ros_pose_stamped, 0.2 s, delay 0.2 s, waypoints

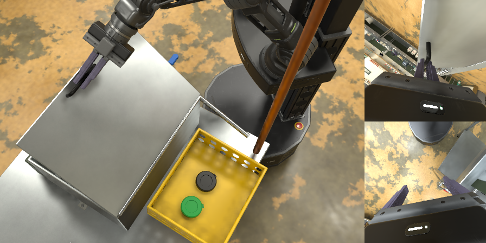R 549 -199 1067, 0 0 -100, 0 100 0, 110. L 731 310 1321, 74 35 -58, -64 64 -42, 10. Camera 592 862 2167, -8 -41 -91, -97 23 -1
right_pose: {position: {x: 0.5494, y: -0.1990, z: 1.0670}, orientation: {x: 0.000, y: -1.000, z: 0.000, w: 0.001}}
right_gripper: {position: 0.1100}
left_pose: {position: {x: 0.7305, y: 0.3101, z: 1.3212}, orientation: {x: -0.423, y: 0.781, z: -0.023, w: 0.458}}
left_gripper: {position: 0.0098}

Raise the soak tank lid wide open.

right_pose: {position: {x: 0.5486, y: -0.1987, z: 1.0673}, orientation: {x: 0.000, y: -1.000, z: 0.000, w: 0.000}}
left_pose: {position: {x: 0.6695, y: 0.3704, z: 1.3833}, orientation: {x: -0.426, y: 0.779, z: -0.020, w: 0.461}}
left_gripper: {position: 0.0005}
